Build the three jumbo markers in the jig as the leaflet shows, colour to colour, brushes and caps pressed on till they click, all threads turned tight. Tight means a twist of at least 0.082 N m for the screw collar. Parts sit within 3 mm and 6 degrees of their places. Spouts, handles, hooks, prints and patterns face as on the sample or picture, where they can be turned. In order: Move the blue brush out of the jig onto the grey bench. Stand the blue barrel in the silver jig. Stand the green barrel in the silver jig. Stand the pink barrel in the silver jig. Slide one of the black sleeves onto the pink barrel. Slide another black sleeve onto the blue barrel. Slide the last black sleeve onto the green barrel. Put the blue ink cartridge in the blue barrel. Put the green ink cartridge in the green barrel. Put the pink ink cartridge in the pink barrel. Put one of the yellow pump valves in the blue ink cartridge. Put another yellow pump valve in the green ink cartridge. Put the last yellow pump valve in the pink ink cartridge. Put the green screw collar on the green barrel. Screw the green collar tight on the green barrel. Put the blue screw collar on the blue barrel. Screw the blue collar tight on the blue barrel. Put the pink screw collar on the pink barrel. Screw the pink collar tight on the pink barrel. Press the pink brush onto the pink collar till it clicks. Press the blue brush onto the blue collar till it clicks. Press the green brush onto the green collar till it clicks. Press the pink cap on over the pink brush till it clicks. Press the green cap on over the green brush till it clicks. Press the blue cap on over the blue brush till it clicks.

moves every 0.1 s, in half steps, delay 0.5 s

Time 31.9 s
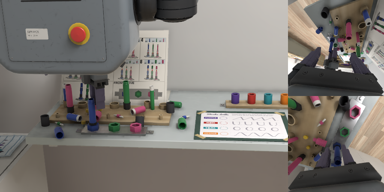C520 R459635611500600500546500411037e523532599 L422611636550579464558500582094e344528603

R542492585500456500500e478490501
R533496568502464501500
R521498545502476501500
R511500520500488500500
R502502505
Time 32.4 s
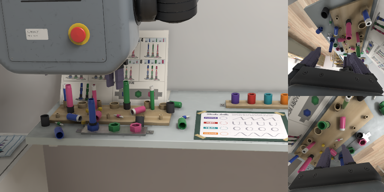C520 R470627631500600500573500432037e526522598 L422611636550579464558500582094e344528603

hold
hold
hold
hold
hold
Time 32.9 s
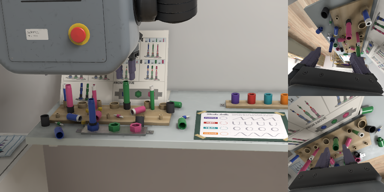C520 R479625650500600499592500460041e522521598 L422611636550579464558500582094e344528603

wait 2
R500514500501500498500
R500528500
R498540499502498501500
R499544502
R502540501
R500530500
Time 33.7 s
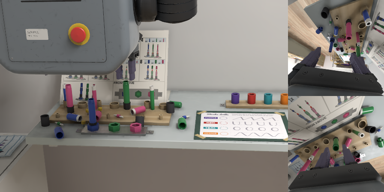C520 R479626650500600500592500460041e522521598 L422611636550579464558500582094e344528603

R500518500
hold
hold
R500498500500500500475
hold
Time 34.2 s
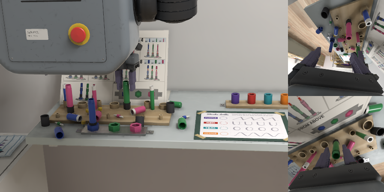C520 R479636650500600500592500461041e521528599 L422611636550579464558500582094e344528603

hold
hold
hold
hold
R500500500500500500493
hold
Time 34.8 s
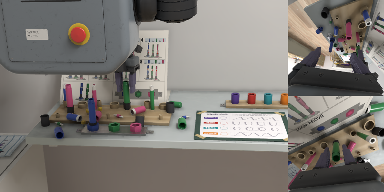C520 R479638650500600501592500461037e520529599 L422611636550579464558500582094e344528603

hold
hold
hold
hold
R500486496
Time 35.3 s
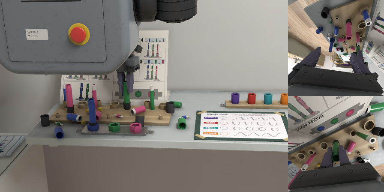C520 R479638650500600501592500461022e520529599 L422611636550579464558500582094e344528603

R499470488
R493466462501496498500
R484470429500490500500
R481480412498488499500
R483488408498488499500
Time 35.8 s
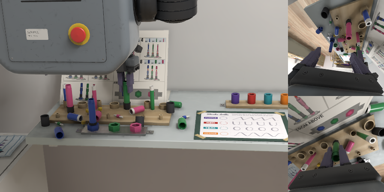C520 R479638650500600501592500461022e520529599 L422611636550579464558500582094e344528603

R479496407500488500500
R482502406500488500500
R481508408498488499500
R482512415497490501500
R486512434499492502500
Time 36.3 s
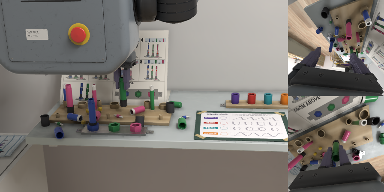C520 R476630636501600501594500466022e527521598 L422611636550579464558500582094e344528603

R491508456500494500500
R494504480
hold
R500500500
hold
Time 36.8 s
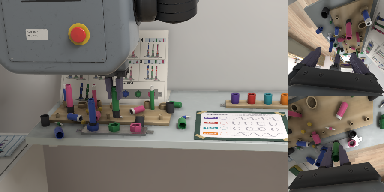C520 R472631613501600501597500476022e531521597 L422611636550579464558500582094e344528603

hold
hold
hold
hold
R502506501
R502514501497500501500
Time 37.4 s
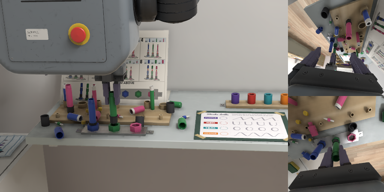C520 R470632604500600501598500479022e531522597 L422611636550579464558500582094e344528603

R500516500
R500514500
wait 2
R500500500
hold
R500502500
R500506500
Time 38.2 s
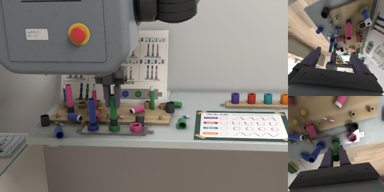C520 R470635605500600500598500479022e531524598 L422611636550579464558500582094e344528603

R500510500
R500512500
R500512500
R500508500
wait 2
R500500500500500500515
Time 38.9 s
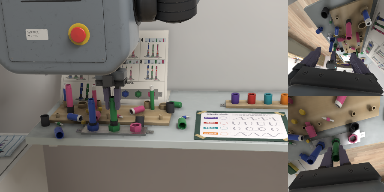C520 R470637604500600500598500479022e530525598 L422611636550579464558500582094e344528603

hold
hold
hold
hold
hold
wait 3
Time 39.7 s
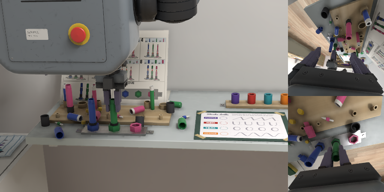C520 R470639605500600500598500479022e530526598 L422611636550579464558500582094e344528603

hold
hold
R504492515e496486498 L502510505507502508460
R507482532e503480497 L506522511516502518460
R514458542499502502500e517468492 L513532519525502531460
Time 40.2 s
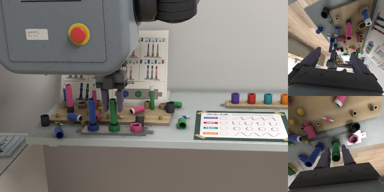C520 R470639605500600500598500479037e530526598 L422611636550579464558500582094e344528603

R522438539498508504500e537460486 L514542526533504544460
R548440531494524513500e580472475 L515546529536504547465
R571456517490538522500 L513540528536504545500
R584466510486546526500 L511532518527504537500
R586470509481548527540 L509522513519502526500
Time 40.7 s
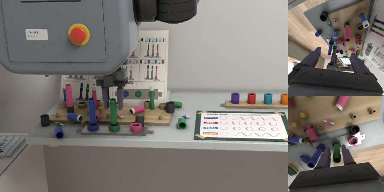C520 R471637608500600500598500479037e530524598 L423613637544584469559499581090e345527604

R585472511479546526540 L502510510509500513500
R585474511478546525540 L499502502503500503500
R584474510474546523540e576516436 L498500499
R587472511471544524540e561512440
R586472513469542523530e545512450
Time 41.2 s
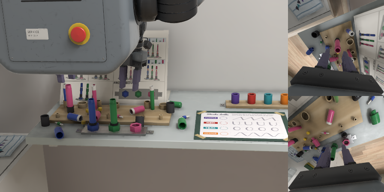C520 R486623615484599495588512454037e555519589 L427624644506600496562499578041e364523614

R583476512468540521500
R565482508474530514500
R544488505481520509500
R521494503491510505500
hold
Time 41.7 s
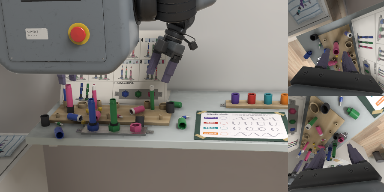C520 R510615618457589486555514418077e580523570 L427625645500600501562499578041e368523615

R499500502500500500500
hold
hold
hold
hold
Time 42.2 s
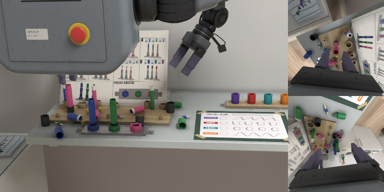C520 R525610620442579481532501405094e585526564 L427625645500600501562499578041e368523615

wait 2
L500514500
L497530501
L498540499499500502500e515516507
L500544500
L502542501
L500532500
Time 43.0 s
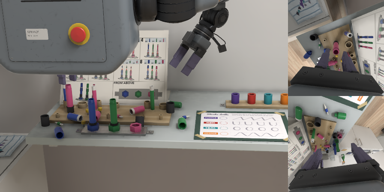C520 R525610620441579481531501405094e585526564 L427625645500600501562499578041e368523615

L500518500
hold
hold
L500500500500500500476
hold
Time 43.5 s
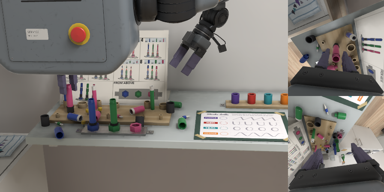C520 R525610620441579481531501405094e585526564 L427636645499600500562500578041e371528617

hold
hold
hold
hold
L498500499500500500492
hold
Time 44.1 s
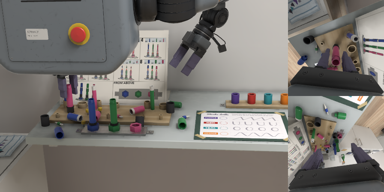C520 R525610620441579481531501405094e585526564 L427638645499600500562500578034e371530617

L500500500
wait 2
L500482500
L503460499
R500500500 L513436491500504500500
L527420479500508500500
L540422470500514500500e515450496
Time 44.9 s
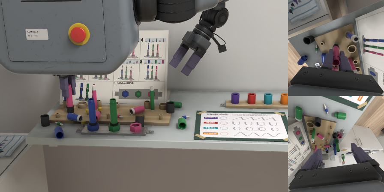C520 R525610620441579481531501405094e585526564 L427638645499600500562500578022e371530617

L552428462500518500500e525452498
L562438456500518500500e535460501
L568448452500520500500
L573462447499524502500
L576476445499524502500
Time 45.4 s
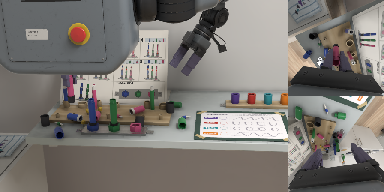C520 R525610620441579481531501405094e585526564 L429627643500600501564500577022e370523616

L581490443498524499500
L581500443498526499500
L581504443500526500500e579496501
L580508445500524500500e583498496
L579512444500524500500e582504494
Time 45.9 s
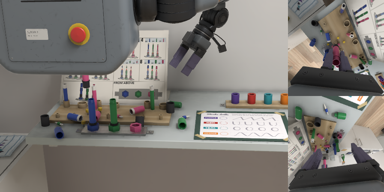C520 R525610620441579481531501405094e585526564 L445609632500600501577499564022e381512616

L577518443500524500500e581510491
L572534449501522498500e578520489
L561554458501520498500
L536576475500512500500
L515586491500504500500
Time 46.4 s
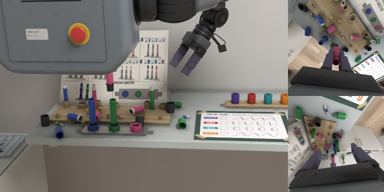C520 R525610620441579481531501405094e585526564 L470608614499600501591501542022e402511617

L503572499
L500548500
L499524502
hold
hold
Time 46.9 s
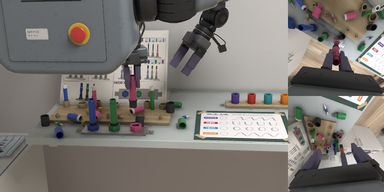C520 R525610620441579481531501405094e585526564 L487621602499600501597501524022e423519614

L498500499
hold
hold
hold
hold
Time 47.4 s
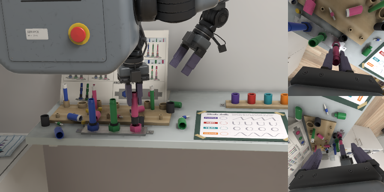C520 R525610620441579481531501405094e585526564 L488633602499600501597500524022e425527615

L502506501
L502512501498500499500
L502516501
L500514500
L500508500
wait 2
L500506500
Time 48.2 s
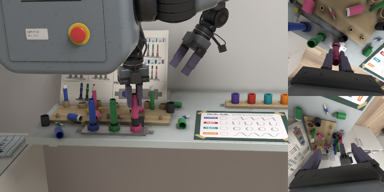C520 R525610620441579481531501405094e585526564 L488634602500600500597500524022e425528615

L500510500
L500512500
L500512500
L500508500
hold
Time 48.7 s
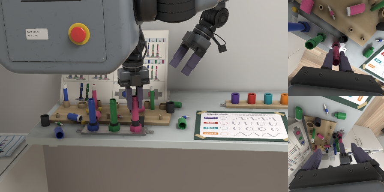C520 R525610620441579481531501405094e585526564 L488636602500600500597500524022e426529615

hold
L500500500500500500515
hold
hold
hold
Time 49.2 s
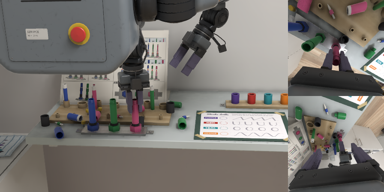C520 R525610620441579481531501405094e585526564 L488639602500600500597500524022e426531615

hold
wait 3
R488512497504490495460 L494492517
R473528492510480492460 L489480534e485478504
R454544490517466488460 L482456544499498497500
R445556486520454485500 L474436543498494495500
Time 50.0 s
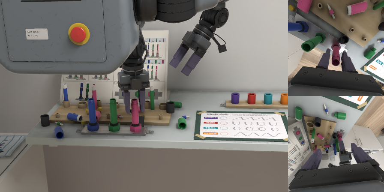C520 R525610620441579481531501405094e585526564 L488639602500600500597500524037e426532615

R437560484521448483460 L449438538492486490500
R437560484519448482471 L428452533485478484500
R437560484516446483500e424498564 L415462531482474483500
R438560482511444485500e413500566 L417468532482472481500
R439560483509444484500e400508564 L416470534482472483500e361498487
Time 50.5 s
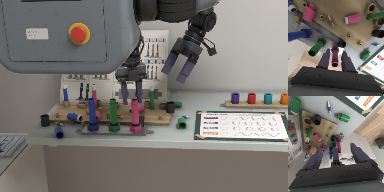C520 R518618618452585478550506414083e581526569 L485632609501600500597499525037e422527616

R441556484507448485500e397514556 L414468533479474484540e369500475
R452542489503458488500 L414468533477474483540e379506466
R468528492501472494500 L414472533476474485540
R486514496499486497500 L414476533476476485540
R498504499501496498500 L413482535474476486540
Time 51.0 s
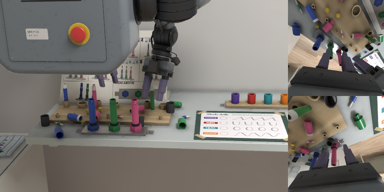C520 R501635614479594473588506452046e562526586 L464620619518598488588489547037e388522619

R500500500 L412490534473476487540
L416494534475476488530
L433498526478482490500e468506479
L455500517485488493500
L481500509493494497500
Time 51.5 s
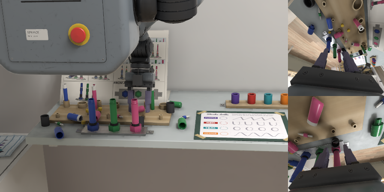C520 R491644611494595471598500480046e542529596 L440612628538589474571490569057e355524610

L495502502
hold
hold
hold
hold
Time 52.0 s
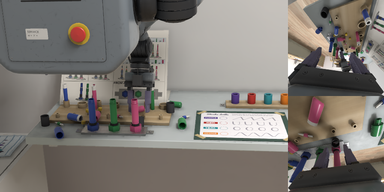C520 R491643611494596471598500480046e542529596 L422610635551579465557499582094e343528602

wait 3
R500512500e500516500
R502526501498500499500e504538502
R501534498
R501534498
R499530502
R499526502
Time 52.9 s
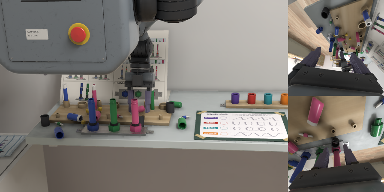C520 R491644611494596471598500480046e542529596 L422610636551579465558499582094e343528602

R500516500
hold
hold
hold
R500500500500500500474
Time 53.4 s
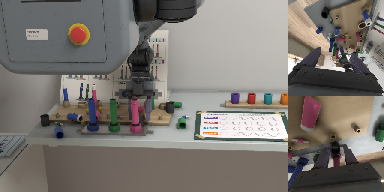C520 R491652611494595470598500480046e541538596 L422610636551579465558499582094e343528602

hold
hold
hold
hold
hold
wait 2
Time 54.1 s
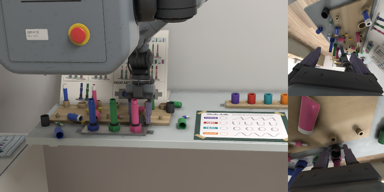C520 R491654612494595471598499480046e540539596 L422610636551579465558499582094e343528602

R500500500500500500490
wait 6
R502480505
R504456511
R506426516502500501500
R505406513504500500500
R503398499512500499500e528424482
R495404482519498498500
